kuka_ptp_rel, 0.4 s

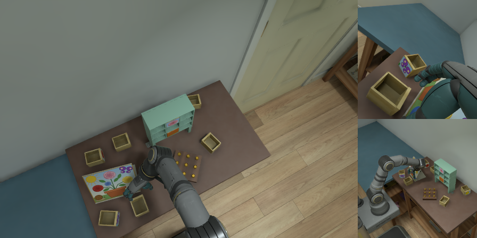R joints 3 26 3 100 39 68 -105, 433 100 96, -18 1 -98, 5 100 0, 68, tips 13 -1 105, 20 79 105, 5 80 105. Torso joints 493. Base. Camera 247 62 1098, 35 -20 -91, -46 -89 2

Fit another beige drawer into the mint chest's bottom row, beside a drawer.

PTP_REL {A1 -1.36, A2 1.60, A3 0.85, A4 0.62, A5 0.45, A6 -1.35, A7 2.05}
GRIP(68.4)
